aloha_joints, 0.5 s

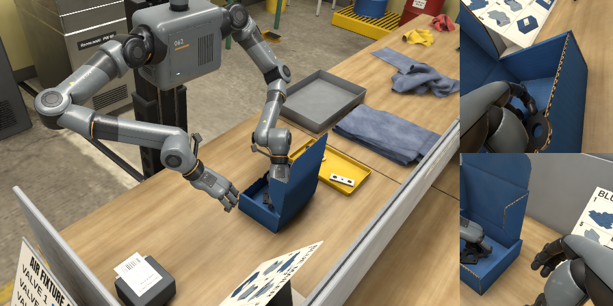R joints 15 78 -33 124 66 -40 39, 519 -227 979, -10 34 -94, 96 27 -1, 53, tips 17 12 123, 27 81 125, 6 81 125, -16 81 121. L joints 31 32 -60 94 28 -47 25, 549 -5 826, 0 -1 -100, -75 66 -1, 29, tips 16 -15 110, 27 -77 110, 6 -45 63, -13 -42 57. Torso joints 734. Base. Camera 1058 -769 1804, -53 55 -65, 69 72 5
[0.548, 0.555, -1.054, 1.642, 0.494, -0.821, 0.440, 0.30, 0.016, -0.015, 0.110, 0.027, -0.077, 0.110, 0.006, -0.045, 0.063, -0.013, -0.042, 0.057, 0.268, 1.368, -0.584, 2.166, 1.151, -0.702, 0.674, 0.55, 0.017, 0.012, 0.123, 0.027, 0.081, 0.125, 0.006, 0.081, 0.125, -0.016, 0.081, 0.121, 0.734, 0.000, 0.000, 0.000]

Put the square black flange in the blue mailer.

[0.548, 0.559, -1.051, 1.651, 0.495, -0.826, 0.442, 0.32, 0.016, -0.014, 0.111, 0.027, -0.078, 0.110, 0.006, -0.045, 0.063, -0.014, -0.041, 0.057, 0.268, 1.368, -0.584, 2.166, 1.151, -0.702, 0.673, 0.55, 0.017, 0.012, 0.123, 0.027, 0.081, 0.125, 0.006, 0.082, 0.125, -0.016, 0.081, 0.120, 0.734, 0.000, 0.000, 0.000]
